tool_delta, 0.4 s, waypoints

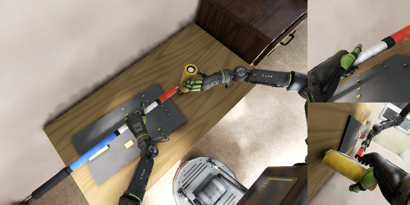R 183 723 430, -80 25 55, -56 6 -83, 85, tips 15 -3 124, 21 97 125, 4 97 125, -12 98 122, -27 95 107. L -91 785 265, -20 72 66, 40 67 -62, 0, tips 64 -97 78, 21 -32 68, 5 -31 58, -11 -30 51, -28 -39 66. Base. Camera 1668, 0 92 38, 100 0 0

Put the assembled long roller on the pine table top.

R500500456500500500478t500514500i500488500m500488500r500489500l499492502 L500500498499500500500t500502502i500499496m500496499r500498498l499499497 B500500500
